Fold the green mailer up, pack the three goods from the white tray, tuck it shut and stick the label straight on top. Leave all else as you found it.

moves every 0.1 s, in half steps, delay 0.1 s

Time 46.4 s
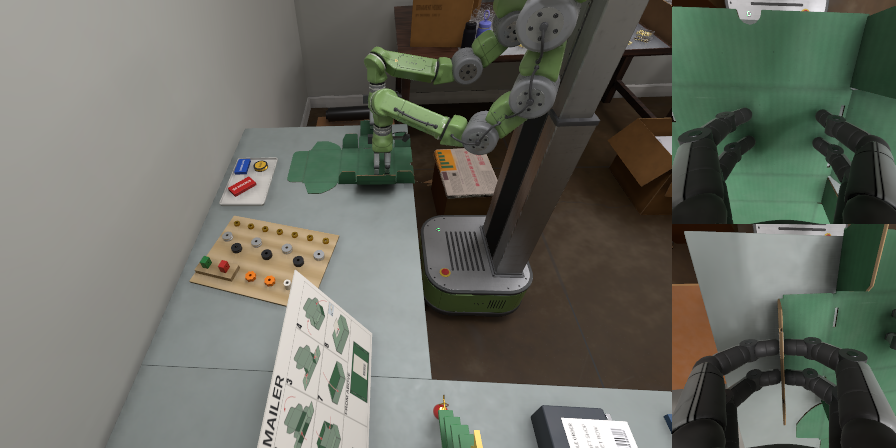C547 R520702566499599486493486401000t518490628i518505629m482505629r482490630e597647566 L520708512499600500493500400071t519543646i518456646m482457646r482544647e588654475

R500500500 Li500499501
R499500507499500501500 Lm500499500r500495500
R501494508497500503500
R499484504497500503500
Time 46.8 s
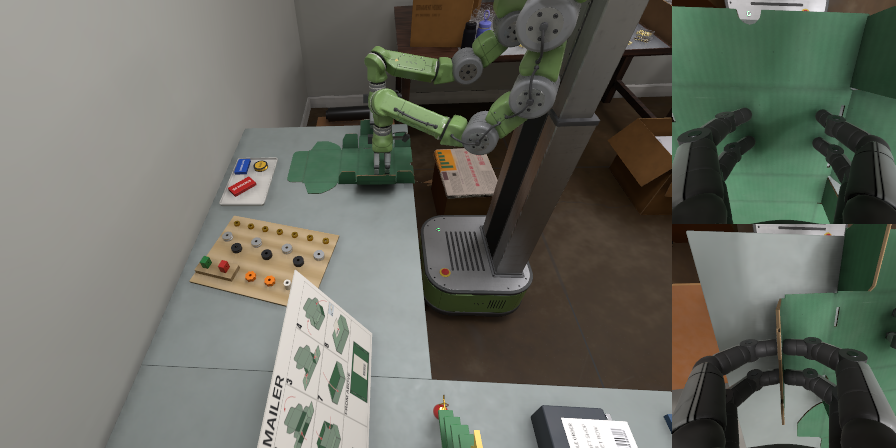C547 R520702567497599485493485401000t518490628i518505629m482505629r482491630e598647567 L520708512499600500493500400071t519543646i518456646m482457646r482544646e588654475

R498474496497500503500 Lr500494501
R498466487496498504500
R497464482496498507500 Lt500501500i500500501
R497462473495500506500 Li500501502
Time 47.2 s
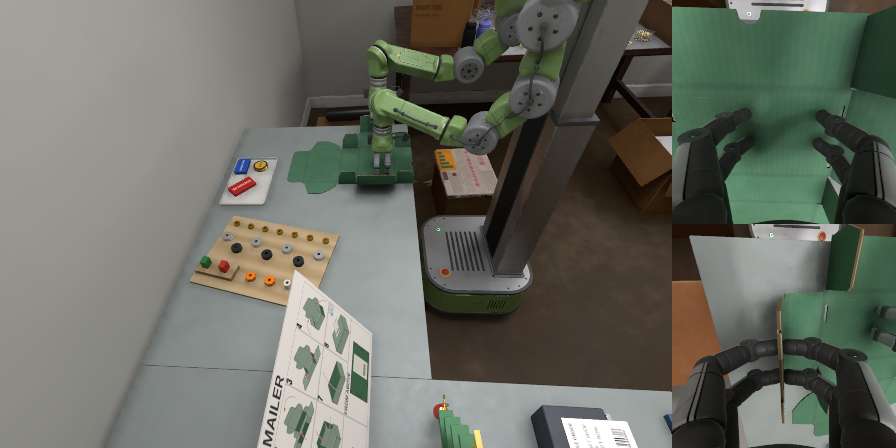C547 R520695564494598483493482402000t518491628i518505629m482505629r482491631e599646566 L520708512499600501493501400071t519543646i518456646m482457646r482544646e588654475

R495464463495500506500 Lm500500501
R496468456495498506500
R496474451493498507500
R494480444493498507500 Lr500493501
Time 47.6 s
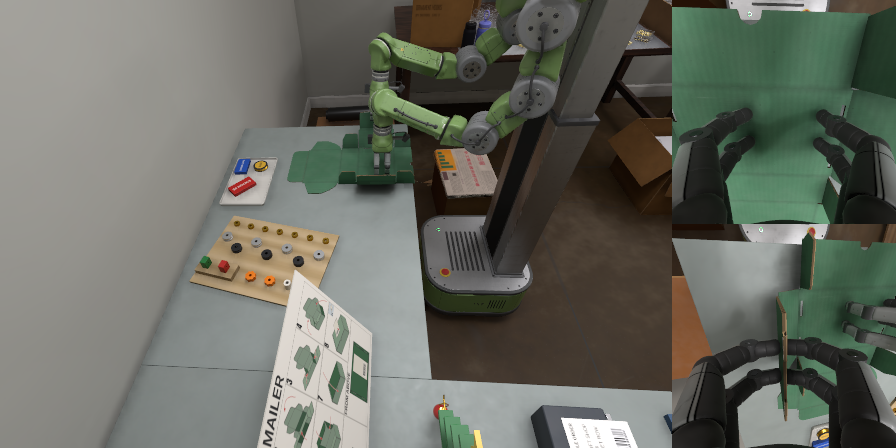C547 R519688556490597479494479402000t519491627i518505629m482505630r482490631e600645566 L520708512499600501493501400070t519543646i518457647m482457647r482544646e588654475

R494488444493498507500t500505499m500488491r500516489
R494496444493498507500 Lr500492501
R494502447495498506500 Lm500500499
R494506452495498506500
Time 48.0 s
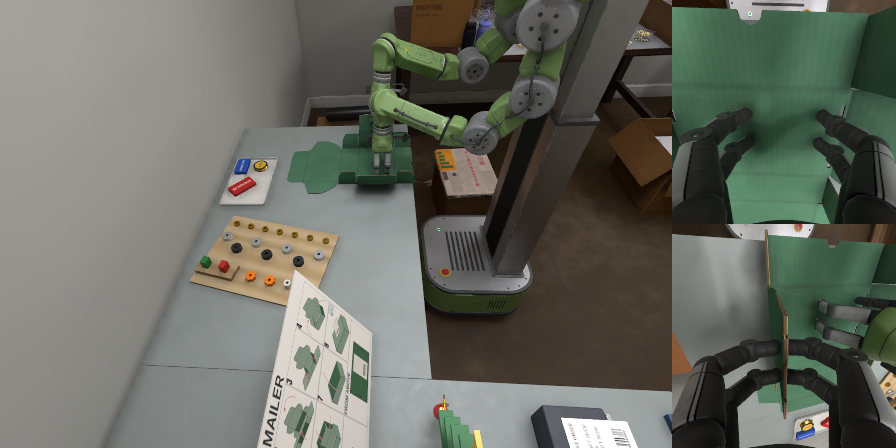C547 R518685544487596476496475403000t519491628i518506628m482505630r482490631e600646564 L520708512499600501493501400071t519543646i518456647m482457647r482544646e588654475

R496504478m500488490r500517487
R500500521500500500500 Li500501501r500492502
R503500548503500497500
R503506548503500497500 Lr500491502
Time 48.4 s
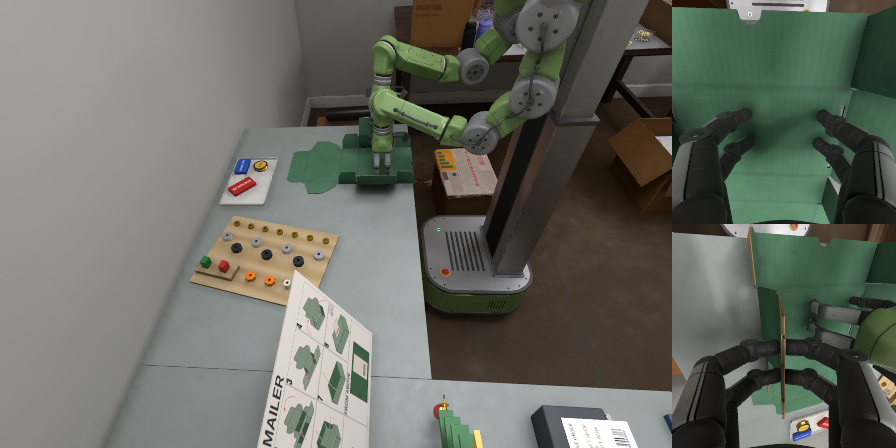C547 R519686546487596476495475403000t519491628i518505628m482505629r482490631e600646565 L520708512499600501493501400071t519543646i518456647m482457646r482544647e588654475

R501512541503500497500
R501516538504498496500
R502518531505498497500i500489495m500488492
R501516517 Lr500492500
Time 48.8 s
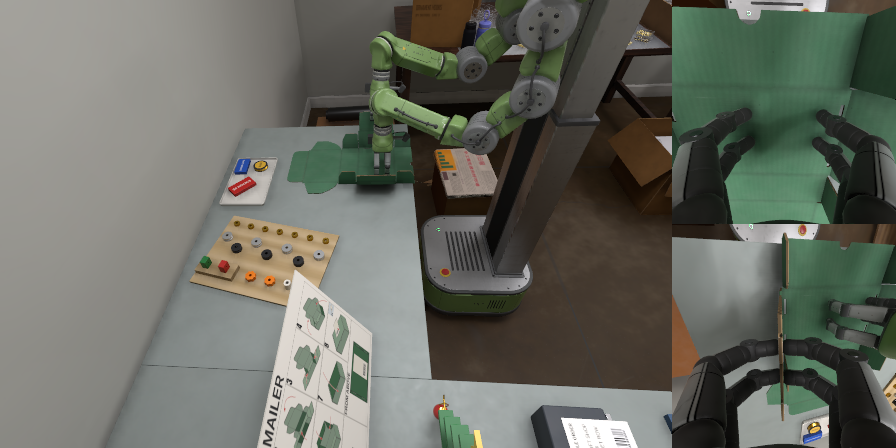C547 R519686554490597478494478403000t519491628i518505628m482505628r482490630e599645565 L520708512499600500493500400071t519543646i518456647m482457646r482543647e588654475

Li500502500
hold
Lr500491500
Li500503501
Rt500503499i500494497m500493496r500510494
Rt500501500i500499500m500499500r500501500
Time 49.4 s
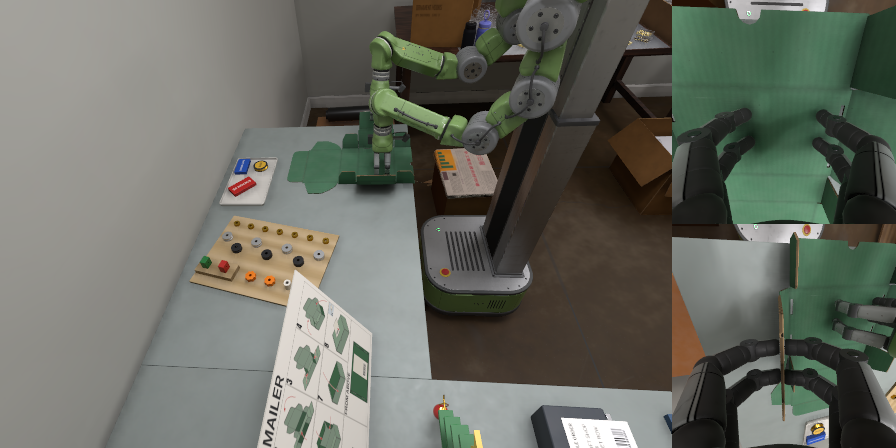C547 R519687555490597479494478403000t519491628i518505628m482505629r482490630e600645565 L520708512499600500493500400071t519543646i518456646m482457646r482544646e588654475

Rt500499500i500501500m500501500r500499500
Rt500498500i500502500m500502500r500498500 Li500504501
Rt500497500i500502500m500502500r500498500
R499504499t500497500i500503500m500503500r500497500 Li500504502
